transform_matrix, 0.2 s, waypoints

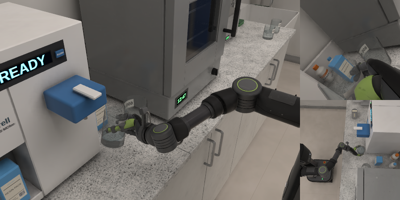R 656 98 154, 86 46 -22, 40 -88 -27, 74, tips 16 4 114, 25 95 110, 6 93 114, -12 93 112, -28 91 94. Camera 117 624 747, 50 -67 -56, -81 -59 -1
matrix: 0.317 0.397 0.861 0.656 -0.140 -0.878 0.457 0.098 0.938 -0.265 -0.222 0.154; gripper: 0.074; thumb: 0.016 0.004 0.114; index: 0.025 0.095 0.110; middle: 0.006 0.093 0.114; ring: -0.012 0.093 0.112; little: -0.028 0.091 0.094

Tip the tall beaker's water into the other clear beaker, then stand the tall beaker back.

matrix: 0.303 0.259 0.917 0.673 -0.294 -0.890 0.349 0.053 0.906 -0.375 -0.194 0.175; gripper: 0.059; thumb: 0.017 0.030 0.113; index: 0.025 0.090 0.112; middle: 0.006 0.079 0.114; ring: -0.011 0.088 0.112
